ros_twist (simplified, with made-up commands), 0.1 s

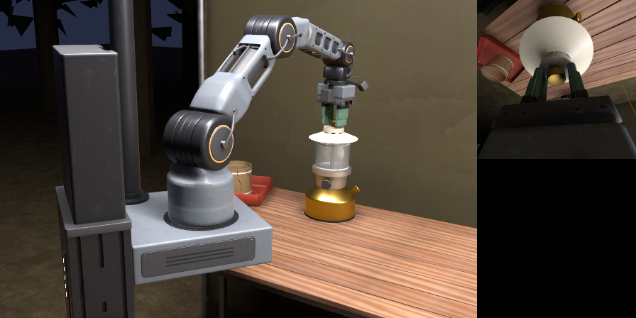R 554 299 283, -1 0 -100, 33 -94 0, 37. Base. Camera -268 -1052 588, 35 90 -26, 93 -36 1

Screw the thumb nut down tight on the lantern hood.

twist: {linear: {x: 0.000, y: 0.000, z: 0.000}, angular: {x: 0.01, y: 0.00, z: -0.34}}
gripper: {position: 0.001}
cmd_vel: {linear: {x: 0.000, y: 0.000}, angular: {z: 0.00}}
